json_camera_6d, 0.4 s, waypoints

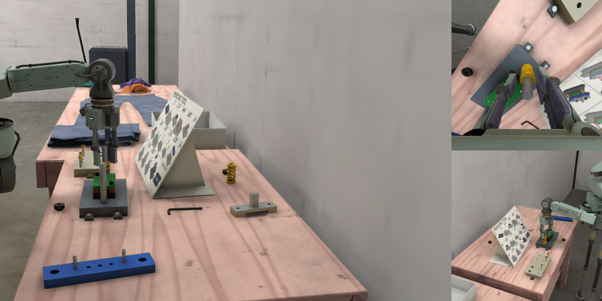R -349 21 1443, -4 97 25, 56 -19 81, 38. Base. Camera 497, 4 -97 -25
{"arm": {"position": [-0.349, 0.021, 1.443], "rotation": [-0.828, -0.170, 0.534, 0.560, -0.189, 0.807], "gripper": 0.038}, "base": [0.000, 0.000, 0.000]}

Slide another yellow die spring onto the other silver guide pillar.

{"arm": {"position": [-0.353, 0.013, 1.440], "rotation": [-0.956, -0.106, 0.272, 0.290, -0.231, 0.929], "gripper": 0.038}, "base": [0.000, 0.000, 0.000]}
